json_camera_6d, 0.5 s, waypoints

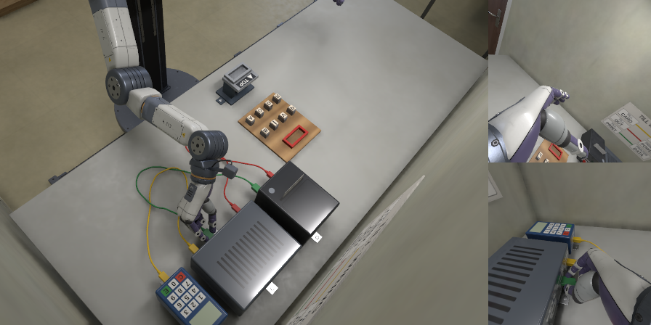R -86 174 965, 34 77 54, -74 57 -35, 3, tips 9 35 123, 15 60 127, 7 45 63, -10 43 56, -22 42 51. L 186 -416 960, -3 98 -21, -98 -7 -17, 96, tips 15 12 123, 21 -106 124, 4 -106 125, -13 -107 122, -28 -104 102. Camera 978, 13 -49 -86
{"right": {"position": [-0.086, 0.174, 0.965], "rotation": [0.578, 0.279, -0.767, -0.743, 0.568, -0.354], "gripper": 0.003, "thumb": [0.009, 0.035, 0.123], "index": [0.015, 0.060, 0.127], "middle": [0.007, 0.045, 0.063], "ring": [-0.010, 0.043, 0.056], "little": [-0.022, 0.042, 0.051]}, "left": {"position": [0.186, -0.416, 0.960], "rotation": [0.176, -0.204, -0.963, -0.984, -0.067, -0.165], "gripper": 0.096, "thumb": [0.015, 0.012, 0.123], "index": [0.021, -0.106, 0.124], "middle": [0.004, -0.106, 0.125], "ring": [-0.013, -0.107, 0.122], "little": [-0.028, -0.104, 0.102]}}

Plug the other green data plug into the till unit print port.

{"right": {"position": [-0.087, 0.173, 0.966], "rotation": [0.583, 0.269, -0.767, -0.735, 0.578, -0.356], "gripper": 0.010, "thumb": [0.009, 0.029, 0.123], "index": [0.015, 0.066, 0.126], "middle": [0.007, 0.045, 0.062], "ring": [-0.010, 0.043, 0.056], "little": [-0.022, 0.042, 0.052]}, "left": {"position": [0.189, -0.414, 0.961], "rotation": [0.177, -0.202, -0.963, -0.984, -0.068, -0.167], "gripper": 0.096, "thumb": [0.015, 0.012, 0.123], "index": [0.021, -0.106, 0.124], "middle": [0.004, -0.106, 0.125], "ring": [-0.013, -0.107, 0.122], "little": [-0.028, -0.104, 0.102]}}
